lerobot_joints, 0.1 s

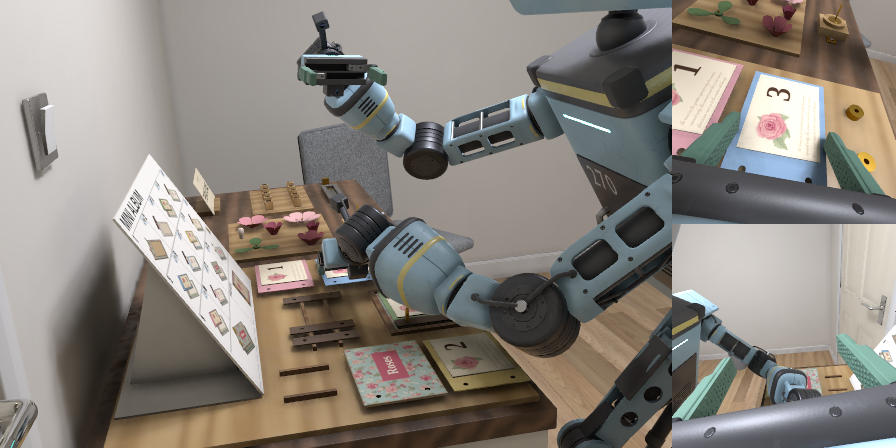R joints 90 30 -21 87 -53 84 -48, 519 -134 383, -17 98 -9, 98 18 9, 110. L joints 75 -1 -52 75 -113 57 -37, 536 -177 34, 9 -83 -56, -99 -10 0, 92. Torso joints 395. Base. Camera 604 1015 482, -4 -96 -29, -100 6 -7
{"right_j1.pos": 89.7, "right_j2.pos": 30.1, "right_j3.pos": -20.8, "right_j4.pos": 87.2, "right_j5.pos": -53.4, "right_j6.pos": 84.1, "right_j7.pos": -47.8, "right_grip.pos": 100, "left_j1.pos": 74.6, "left_j2.pos": -0.6, "left_j3.pos": -52.4, "left_j4.pos": 75.2, "left_j5.pos": -112.7, "left_j6.pos": 57.4, "left_j7.pos": -36.7, "left_grip.pos": 84, "t1.pos": 395.3, "forward.pos": 0.0, "left.pos": 0.0, "turn_left.pos": 0.0}

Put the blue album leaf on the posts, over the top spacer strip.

{"right_j1.pos": 89.7, "right_j2.pos": 30.1, "right_j3.pos": -20.8, "right_j4.pos": 87.1, "right_j5.pos": -53.4, "right_j6.pos": 84.1, "right_j7.pos": -47.8, "right_grip.pos": 100, "left_j1.pos": 74.8, "left_j2.pos": -0.7, "left_j3.pos": -52.5, "left_j4.pos": 74.9, "left_j5.pos": -112.8, "left_j6.pos": 57.7, "left_j7.pos": -36.4, "left_grip.pos": 76, "t1.pos": 395.3, "forward.pos": -0.1, "left.pos": -0.1, "turn_left.pos": 0.0}
